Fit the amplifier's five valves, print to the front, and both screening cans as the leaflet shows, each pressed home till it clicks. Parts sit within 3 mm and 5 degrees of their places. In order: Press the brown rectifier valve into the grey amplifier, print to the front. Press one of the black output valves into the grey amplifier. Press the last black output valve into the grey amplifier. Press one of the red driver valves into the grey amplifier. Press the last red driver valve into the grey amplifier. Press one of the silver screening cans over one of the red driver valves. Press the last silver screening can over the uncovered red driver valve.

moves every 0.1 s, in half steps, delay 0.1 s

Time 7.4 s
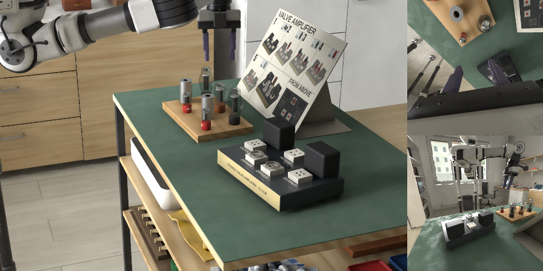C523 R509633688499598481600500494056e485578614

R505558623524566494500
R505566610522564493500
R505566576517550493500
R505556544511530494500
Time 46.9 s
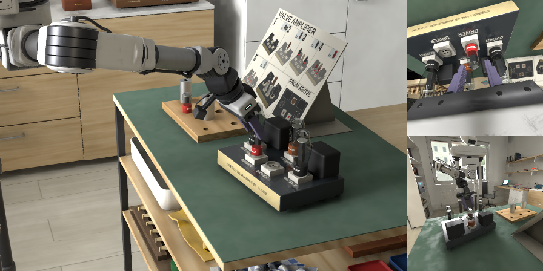C523 R527652619546584529448499585041e438577541

R446472583500470500500
R446492612500464500500
R445502622500464500503
R445508624503466500500
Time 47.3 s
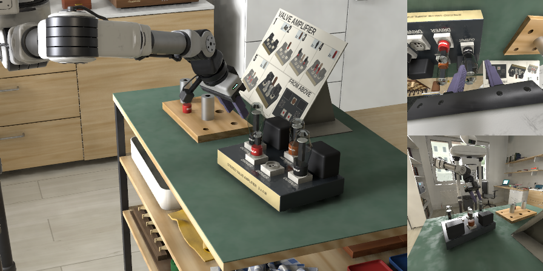C523 R516649639538584538430500571041e443576545

R445510627503468500504
R447512626500468500500
R447514626500466500500
R450516626501468498500
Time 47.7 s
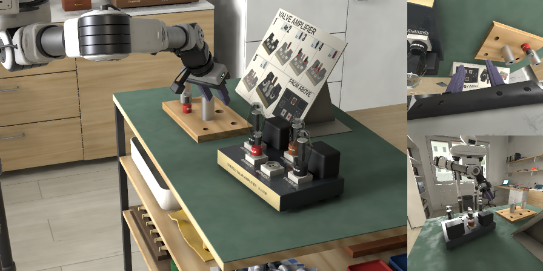C523 R505651665528584547415499552045e458578556

R451518624501468498500
R451520624501468498500
R451522624502468501503
R452524623502466501500
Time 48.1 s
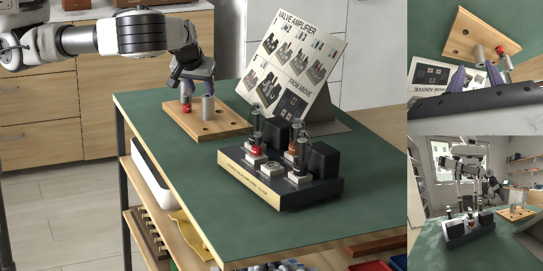C523 R494656691517583553405499532045e473582573

R457524614501468498500
R467524587501472498500
R477520560501480498500
R489512531500488500500
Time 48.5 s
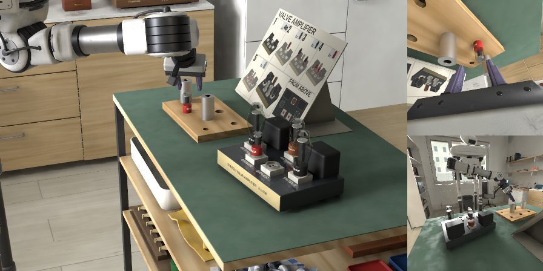C523 R487661710507583556401500512048e482587590

R496504510500496500500
hold
hold
R500500500
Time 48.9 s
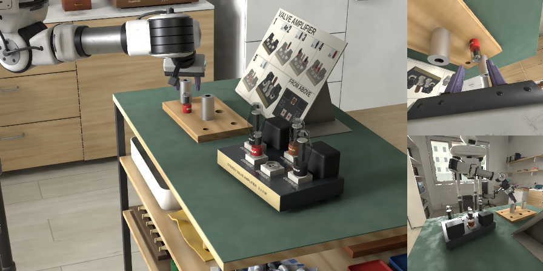C523 R486661711506583556401500510048e483588591

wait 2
R498514506
R494528513
R494544522
R499550526500498500500
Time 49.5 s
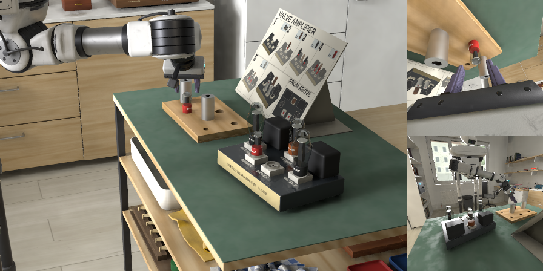C523 R485665713506583556401500510048e484591594

R500546524
R503534518
R501518508
R500506503
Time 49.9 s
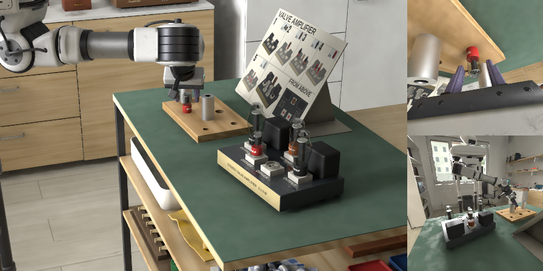C523 R486674717505583556400500509048e486596599

hold
R500500500500500500460
R500500500500500500460
R500498500500500500460
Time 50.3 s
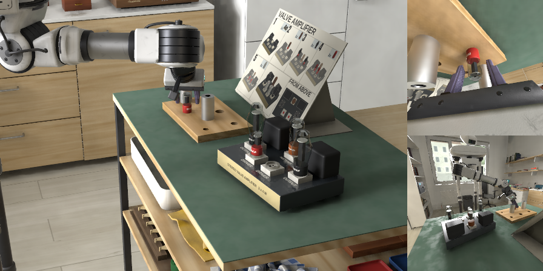C523 R486674718505583556400500509040e486596599

R500498500500500500461
hold
hold
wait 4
R500476500
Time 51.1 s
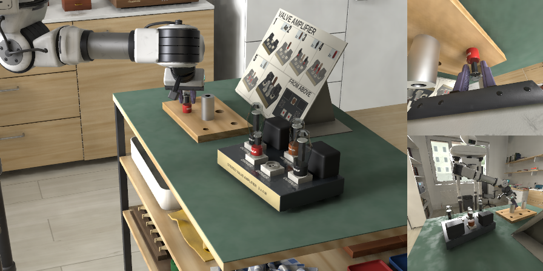C523 R486674718505583556400500509025e486596599

R500450494500504500500
R509424468500520500500
R520414438500538500500
R529418409500548500500e463446418
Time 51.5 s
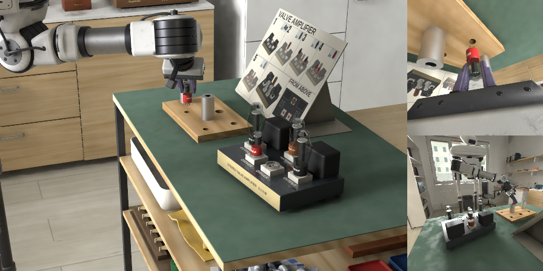C523 R488660711513583554403500523025e483586592

R533428394500552500500
R541440385500554500500
R545446380500554500500
R549452376500554500500
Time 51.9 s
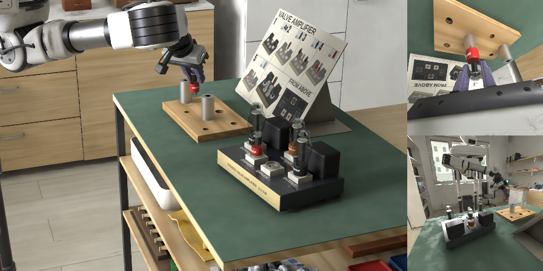C523 R496646688532583546418500558025e472577573

R552458376500554500500
R555464376500552500500
R556468374500552500500e441512431
R557474372500554500500e447524439
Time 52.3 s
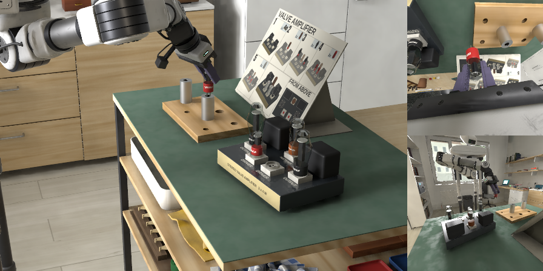C523 R507638662547583531445500584025e458573558

R560480372502554501500e448508453
R565484373500554500500e455492469
R566490375500556500500e466492478
R568502376500556500500e476498485
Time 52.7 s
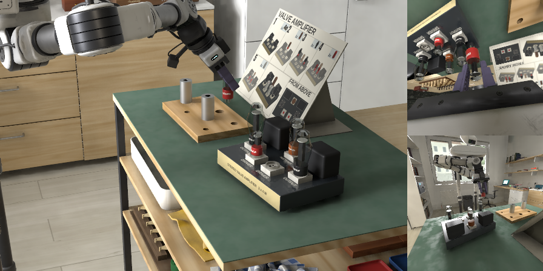C523 R520635636555583511482499598025e448573549

R569512377500556500500e487500491
R568528382500558500500e503512497
R564544389500558500500
R556570408500552500500
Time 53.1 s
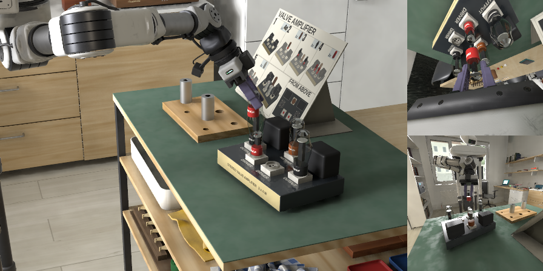C523 R534640612555583488523499597025e448576548

R545588430500544500500
R527584463498528499500
R513566485497514500500
R503538497
